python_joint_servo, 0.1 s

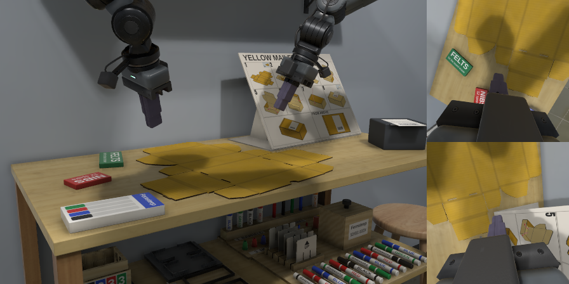R joints 55 49 -86 93 -44 -12 25, 489 -196 128, 21 36 -91, 97 5 24, 0. L joints 52 56 -91 107 -35 -26 42, 431 199 127, 30 -29 -91, -94 -23 -24, 0. Torso joints 574. Base. Camera -326 535 254, 83 -52 -21, -54 -84 0
right.servo_j([0.956, 0.861, -1.499, 1.615, -0.761, -0.212, 0.432])
right.gripper.move(0.000)
left.servo_j([0.911, 0.978, -1.588, 1.875, -0.617, -0.462, 0.741])
left.gripper.move(0.000)
torso.move(0.574)
base.move(0.000, 0.000, 0.000)

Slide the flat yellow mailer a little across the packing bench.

right.servo_j([0.964, 0.871, -1.487, 1.634, -0.780, -0.214, 0.444])
left.servo_j([0.922, 0.987, -1.581, 1.895, -0.637, -0.465, 0.757])
torso.move(0.550)
